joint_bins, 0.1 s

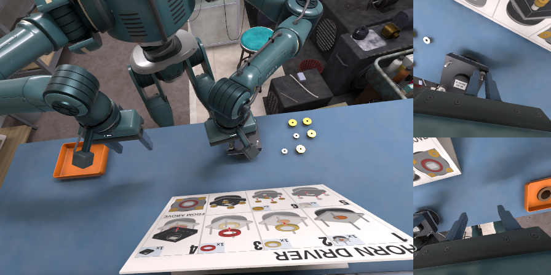R joints 103 47 -92 109 -79 95 -97, 426 -189 164, 0 -1 -100, -36 -93 1, 68. L joints 82 17 -80 82 82 -97 54, 497 39 79, -1 0 -100, -19 -98 0, 15. Torso joints 380. Base. Camera 705 -56 587, -45 8 -89, 41 90 -13

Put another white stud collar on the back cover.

128 128 128 128 128 128 128 157 128 128 128 128 128 128 128 62 128 128 128 128
